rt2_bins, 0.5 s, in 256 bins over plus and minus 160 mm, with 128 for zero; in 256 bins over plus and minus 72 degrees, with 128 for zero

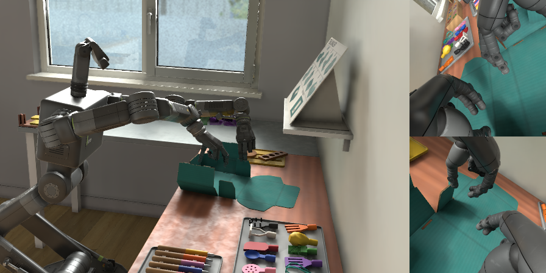R 584 74 90, 0 11 -99, 99 -13 -1, 93, tips 16 -7 125, 23 101 125, 6 101 126, -10 40 67, -22 39 60. L 708 136 96, 14 -6 -99, -10 99 -7, 24, tips 15 -27 124, 24 -66 125, 6 -66 125, -10 -40 66, -22 -39 60. Base. Camera 729 -1595 731, -10 95 -30, 99 12 4

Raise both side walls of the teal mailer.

0 126 140 96 128 126 121 5 128 128 128 128 128 128 128 128 128 128 128 127 128 128 128 128 129 128 128 128 128 192 128 128 128 128 128 128 128 128 128 128 128 128 128 128 128 128 128 128
